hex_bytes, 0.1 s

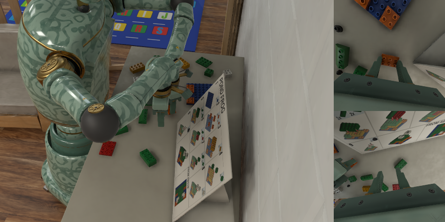R -19 888 835, 0 100 -1, -5 -1 -100, 36. L 13 1021 1024, 0 100 0, 36 0 -93, 41. Base. Camera 1790, 0 71 70, 100 0 0

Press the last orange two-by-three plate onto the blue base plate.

800800800800800800ACF8E27C677E7FE802875FE6800800800
